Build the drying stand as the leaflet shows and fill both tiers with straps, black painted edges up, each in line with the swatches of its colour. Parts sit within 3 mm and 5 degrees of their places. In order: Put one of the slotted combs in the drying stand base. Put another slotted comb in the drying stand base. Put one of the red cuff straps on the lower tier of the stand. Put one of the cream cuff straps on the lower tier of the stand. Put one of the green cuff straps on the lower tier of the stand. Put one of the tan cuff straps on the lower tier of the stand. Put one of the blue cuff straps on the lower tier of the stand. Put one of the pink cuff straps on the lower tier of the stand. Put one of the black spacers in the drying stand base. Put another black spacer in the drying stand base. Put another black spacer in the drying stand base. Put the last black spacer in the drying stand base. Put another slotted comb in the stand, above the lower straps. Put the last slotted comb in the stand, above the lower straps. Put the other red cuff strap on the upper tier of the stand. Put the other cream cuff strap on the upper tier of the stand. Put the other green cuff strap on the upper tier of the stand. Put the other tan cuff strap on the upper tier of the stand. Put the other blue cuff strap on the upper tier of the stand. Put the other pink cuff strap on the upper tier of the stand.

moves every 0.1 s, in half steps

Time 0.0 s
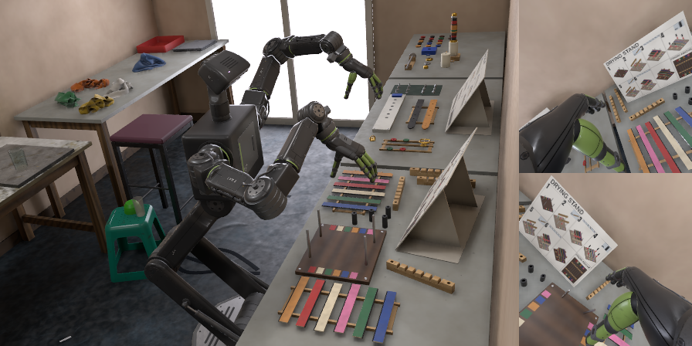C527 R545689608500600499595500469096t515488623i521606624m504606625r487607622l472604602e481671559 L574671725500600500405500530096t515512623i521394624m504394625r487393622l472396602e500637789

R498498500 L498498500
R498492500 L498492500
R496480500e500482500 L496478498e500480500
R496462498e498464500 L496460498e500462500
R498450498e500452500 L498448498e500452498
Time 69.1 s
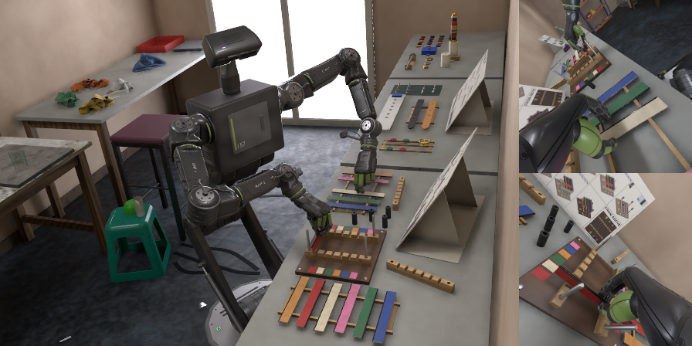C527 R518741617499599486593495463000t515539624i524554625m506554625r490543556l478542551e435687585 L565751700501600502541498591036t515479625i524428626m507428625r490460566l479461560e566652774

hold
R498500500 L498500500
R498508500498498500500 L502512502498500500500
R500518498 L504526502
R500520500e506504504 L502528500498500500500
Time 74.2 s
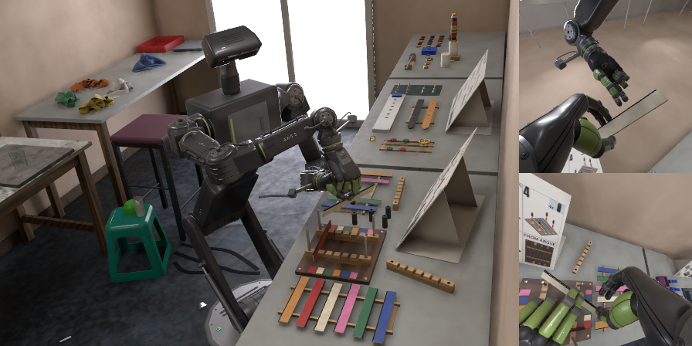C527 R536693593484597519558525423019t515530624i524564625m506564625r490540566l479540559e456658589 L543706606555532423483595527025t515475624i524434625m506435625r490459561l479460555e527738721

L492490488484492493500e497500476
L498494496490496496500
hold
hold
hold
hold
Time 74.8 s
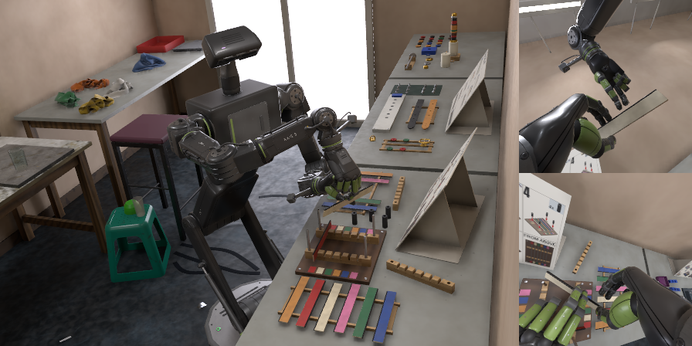C527 R536693593484597519558525423019t515530624i524564625m506564625r490540566l479540559e456658589 L542705604558526423485597521025t515475624i524434625m506435625r490459561l479460555e526738718

hold
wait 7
R500514506502502500500
R502530510504504500500t500504500i500496500m500495500
R500538512
R496532510i500495500m500495500
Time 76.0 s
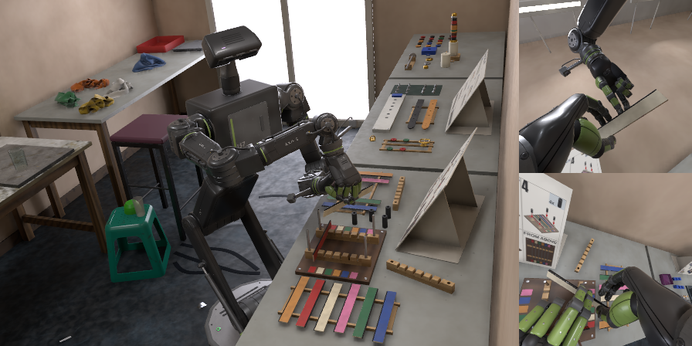C527 R536699595484596521557527422014t515532624i524561625m506560625r490540566l479540559e456661589 L542705604558526423485597521025t515475624i524434625m506435625r490459561l479460555e526738719

R494518506t500503500i500495500m500495500
Rt500503500i500495500m500495500
R498498502t500503500i500495500m500495500
Rt500503501i500495500m500495500 Lt501496499
Rt500503501i500495500
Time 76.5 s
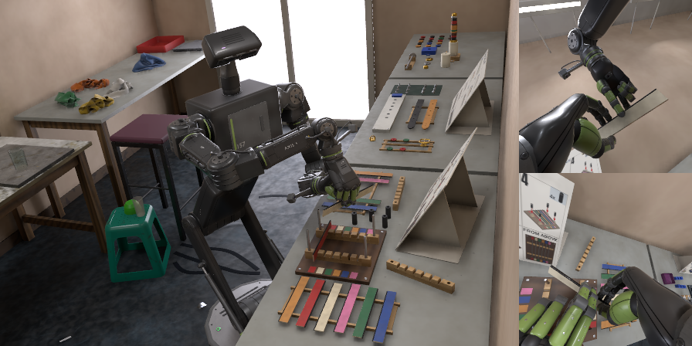C527 R536702595484596521557527422003t515536624i524554626m506553626r490540566l479540559e456663589 L542705604558526423485597521025t515475624i524434625m506435625r490459561l479460555e526738719

Rt500501500i499499500m500499500
Rt501505498i499498499m500498498r500500499l500500499
Rt501510496i499496498m500496497r500500497l500500497
Rt501511496i499495498m500495497
Rr500500497l501500497
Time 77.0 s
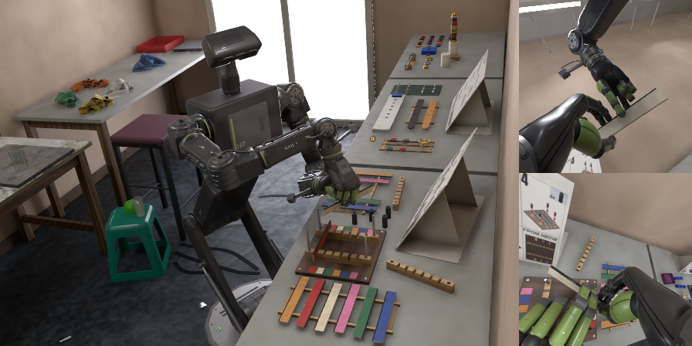C527 R536702595484596521557527422000t515538624i524553625m506552625r490540563l479540557e456663589 L542705604558526423485597521025t515475624i524434625m506435625r490459561l479460555e527738719

Rt501511497i498494498m499494498r500500497
Rl500500498
Rr500500497l500500498 Lt500497500m500502499
L498496504t500499500m500501500
Rt501511496r500501497l500501498 Lt500501500i500499500m500499500
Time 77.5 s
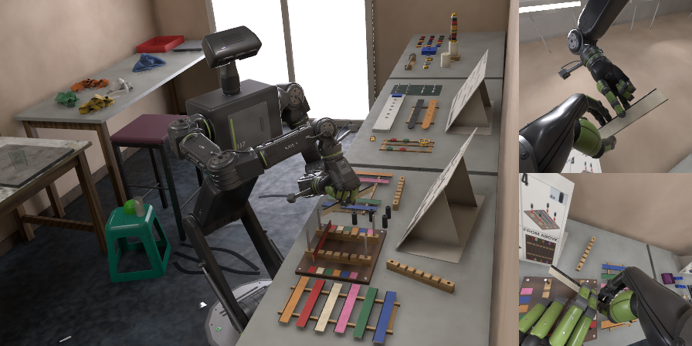C527 R536702595484596521557527422000t515537624i523552626m506552626r490540559l479540554e456663589 L542705605558526423485597521026t515475624i524434625m506435625r490459561l479460555e526738719

L498498504t500503500i500496500m500497500
L498498506m500497500
Ri499495498r500501499l500501498 L491492524
L491488544i500498500m500496500r500500502l500500502
L520488561r500501503l500501503
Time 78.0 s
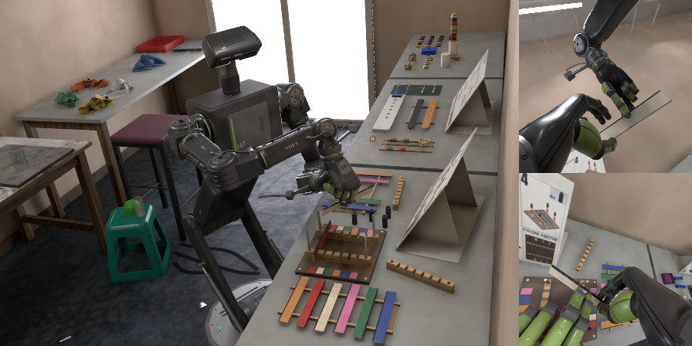C527 R536702595484596521557527422000t515537624i523552626m505552626r490541557l478541551e456663589 L541703609558526423484597521033t515478624i524430625m506431625r490459561l479460555e526739723

Rr499501499 L556492568504502500500i500498501l500501504
L560494558514508504500r500500502l500500502e564472568
R500502502 L547492543526514509500r500500502l500500502e578460554
R494514508498494496500 L527490527532518511500r500500502e587452535
R486532516496486494500 L514492514532518511500e589444519
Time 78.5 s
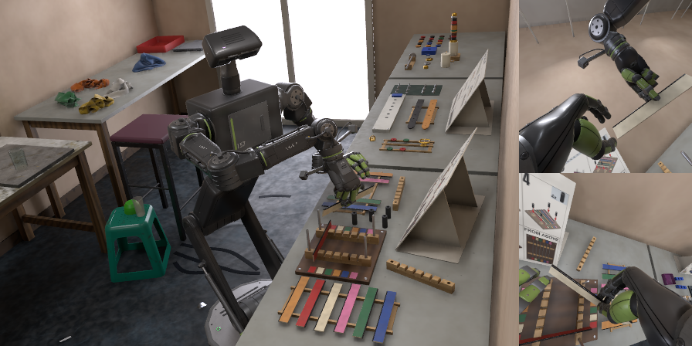C527 R536703596485597520558526423000t515538624i523552626m505552626r490542556l478542551e455664589 L554702623549542424482591538035t515478624i524428626m506428625r490460565l478461559e543730739

R477550523492478490500 L506494506532518511500
R473562529490474488500 L504494504534518511500
R469572533490472486500 L502496504534520511500
R471574533490470486500 L500496502534520511500
R471574533488470486500e454542493 L498496502534518511500
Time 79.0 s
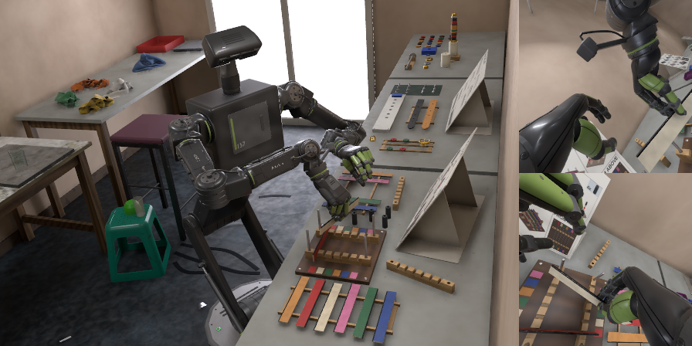C527 R530720603492599509577512438000t515538624i523552626m505552626r490542556l478542551e443676585 L555703624531568433482573566035t515478624i524428626m506428625r490460566l478461560e565713739

R471574533488470486500 L498496502534518511500
R471570533490472486500 L500498502534520511500
R471566531492474488500 L500500504532520511500
R477552525494478490500 L500502508532518511500
R483536517494486492500 L500506512534520511500
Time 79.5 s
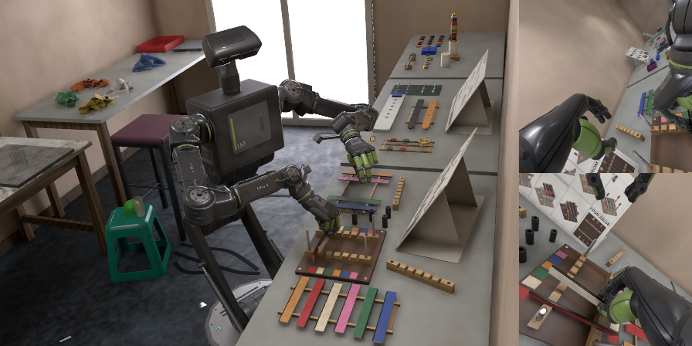C527 R523739611502600499591498459000t515538624i523552626m505552626r490542556l478542551e432687585 L555704626514587453489548587035t515478624i524428626m506428625r490460566l478461560e576696736

R492518508496492496500 L501510518534520509500
L501518526532520509500
L503532544528522507500
L502546562524522505500
L502556576518520503500
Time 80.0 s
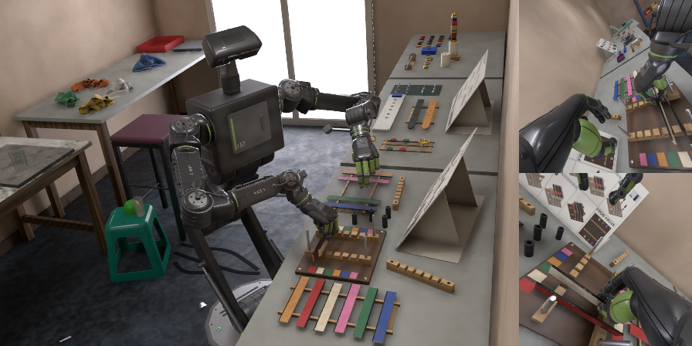C527 R523741611504600498593496462000t515538624i523552626m505552626r490542556l478542551e431688585 L556712637501597477505522597035t515478624i524428626m506428625r490460566l478461560e579686742

L503560584514518500500
L503562586510516498500
L503564584510516498500
L503564584512516498500
L505564584512516498500
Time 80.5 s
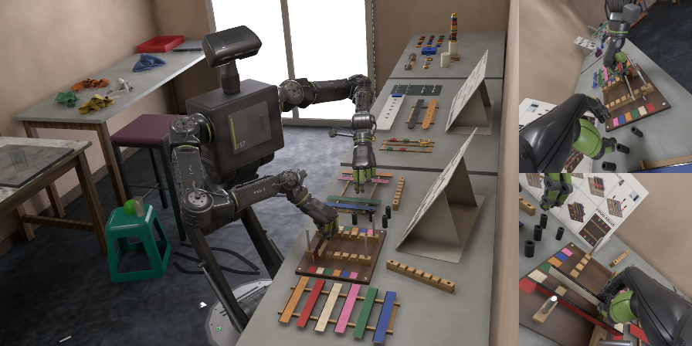C527 R523741612504600498592496462000t515538624i523552626m505552626r490542556l478542551e431688585 L557729660499599488520512597035t515478624i524428626m506428625r490460566l478461560e574674763

L505564584510516498500
L503564584510516498500
Rt500511496i499495498r500501499 L503562584510516496500
L504560578510516496500
L502546562508512498500
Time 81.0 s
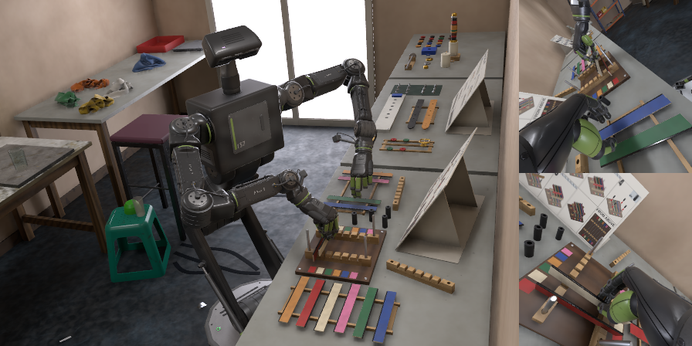C527 R523741612504600498592496462000t515538624i524552625m505552626r490542556l478542551e431688585 L559747683500600497534502594035t515478624i524428626m506428625r490460566l478461560e570662771

L503532544506510498500
L501516524
hold
hold
hold
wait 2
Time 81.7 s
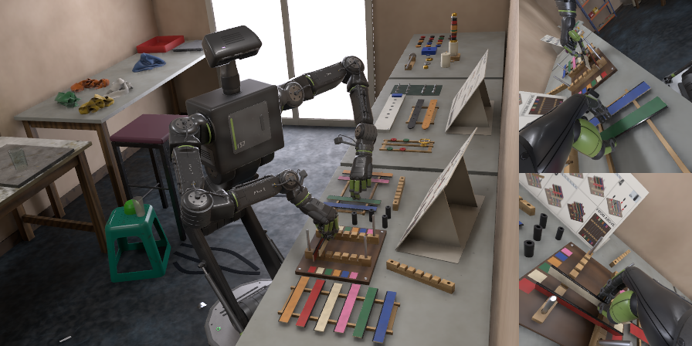C527 R523741612504600498592496462000t515538624i524552625m505552626r490543556l478542551e431688585 L559751689501600500538499592035t515478624i524428626m506428625r490460566l478461560e569660772

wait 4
L496498500
hold
L496498500
hold
hold
R498506502498498496500 L500512500500502502500
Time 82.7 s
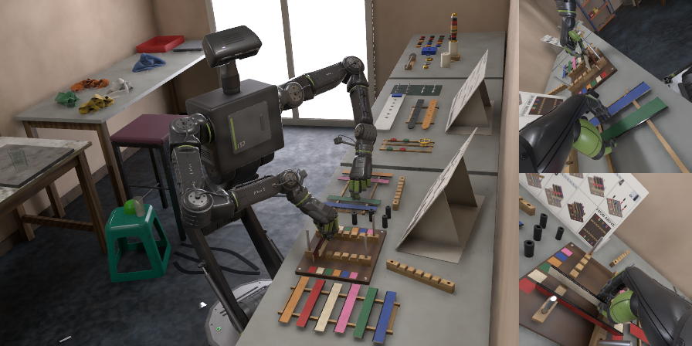C527 R523741612504600498592496462000t515538624i524552625m505552626r490543556l478542551e431688585 L559751689501600500538499592035t515478624i524428626m506428625r490460566l478461560e569660772

R500514502496496496500 L502528500500504502500
R500518500496496496500 L502530500
R500516498 L500522500t500494500i500506500m500505500
R496518500e500504502 L498510500t500490500
R496516500 Lt500496500i500506500m500505500
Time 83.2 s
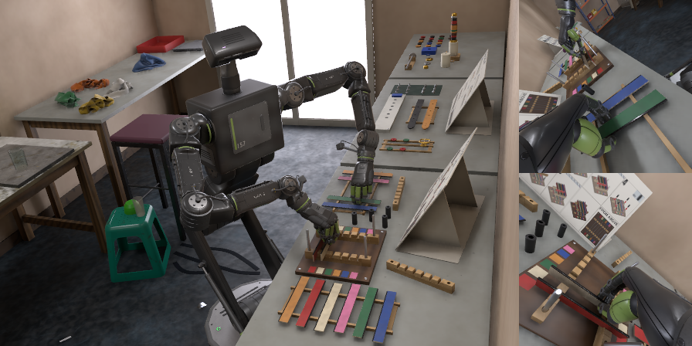C527 R523746612506600496593493464000t515538624i524552625m505552626r490543556l478542551e430691586 L560758689500600500540500592027t515474624i524432626m506432625r490460566l478461560e570665770

R498508500500500500500 Lt500501500i500502500m500505500
Lt501497499i499504499m500502499l501500499
Lt501494499r500499498l501499498
Lt501493499r500500497l501500497
Lm500501500r500500497
